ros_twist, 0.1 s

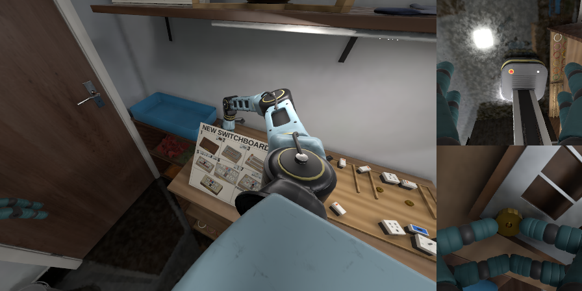R 434 -614 39, 6 6 -100, -70 71 0, 17, tips 19 -17 107, 19 16 107, -19 6 100, -19 -6 100. L 523 142 271, 0 0 -100, 0 -100 0, 112, tips 19 66 131, 19 -66 131, -19 -66 131, -19 66 131. Base. Head -54 46. Camera 101 -67 625, 40 -57 -72, -81 -58 0

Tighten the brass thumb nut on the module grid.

right_twist: {linear: {x: 0.004, y: -0.005, z: 0.007}, angular: {x: 0.03, y: -0.04, z: -0.16}}
right_gripper: {position: 0.000}
right_thumb: {thumb_x: 0.000, thumb_y: 0.000, thumb_z: 0.000}
right_index: {index_x: 0.000, index_y: 0.000, index_z: 0.000}
right_middle: {middle_x: 0.000, middle_y: 0.011, middle_z: 0.011}
right_ring: {ring_x: 0.000, ring_y: -0.011, ring_z: 0.010}
left_twist: {linear: {x: 0.000, y: 0.000, z: 0.000}, angular: {x: 0.00, y: 0.00, z: 0.00}}
left_gripper: {position: 0.112}
left_thumb: {thumb_x: 0.000, thumb_y: 0.000, thumb_z: 0.000}
left_index: {index_x: 0.000, index_y: 0.000, index_z: 0.000}
left_middle: {middle_x: 0.000, middle_y: 0.000, middle_z: 0.000}
left_ring: {ring_x: 0.000, ring_y: 0.000, ring_z: 0.000}
cmd_vel: {linear: {x: 0.000, y: 0.000}, angular: {z: 0.00}}
head: {pan: 0.00, tilt: 0.00}
